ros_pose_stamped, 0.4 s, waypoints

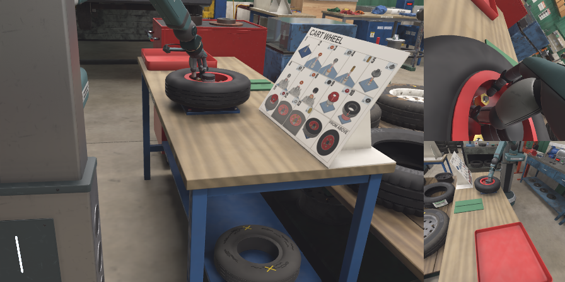R 667 -448 900, 4 -19 -98, 88 -46 12, 18, tips 33 23 124, 22 68 126, 6 43 74. Base. Camera -790 -230 1261, 91 -17 -39, -16 -99 5
pose: {position: {x: 0.6667, y: -0.4482, z: 0.9000}, orientation: {x: 0.853, y: 0.513, z: -0.031, w: 0.090}}
gripper: {position: 0.0181}
thumb: {thumb_x: 0.0329, thumb_y: 0.0227, thumb_z: 0.1240}
index: {index_x: 0.0215, index_y: 0.0682, index_z: 0.1256}
middle: {middle_x: 0.0063, middle_y: 0.0434, middle_z: 0.0743}
base: {forward: 0.0000, left: 0.0000, turn_left: 0.000}

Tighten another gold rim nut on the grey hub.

pose: {position: {x: 0.6671, y: -0.4472, z: 0.9401}, orientation: {x: 0.853, y: 0.513, z: -0.032, w: 0.091}}
gripper: {position: 0.0179}
thumb: {thumb_x: 0.0335, thumb_y: 0.0223, thumb_z: 0.1246}
index: {index_x: 0.0217, index_y: 0.0677, index_z: 0.1252}
middle: {middle_x: 0.0060, middle_y: 0.0435, middle_z: 0.0738}
